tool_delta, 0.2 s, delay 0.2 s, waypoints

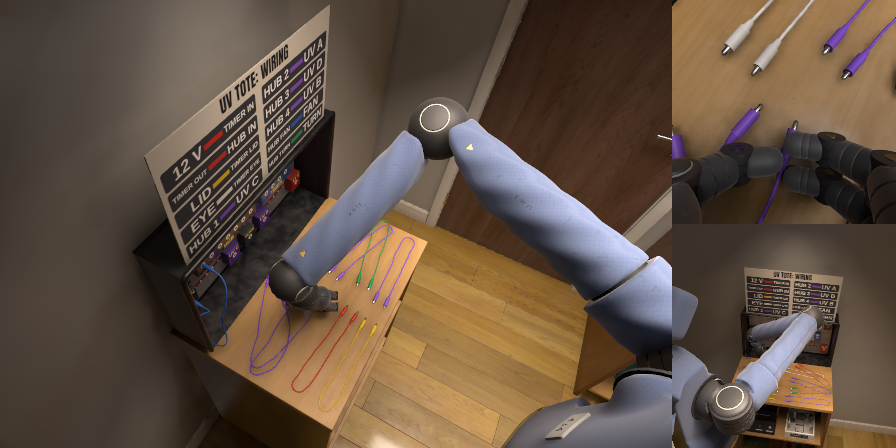R 16 1123 575, 13 92 36, 99 -12 -4, 0, tips 0 -12 159, 15 9 160, -15 10 159. Base. Camera 1132, 5 79 61, 100 -7 0

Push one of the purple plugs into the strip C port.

R500500501t500508495i500494497m500493497 B500500500
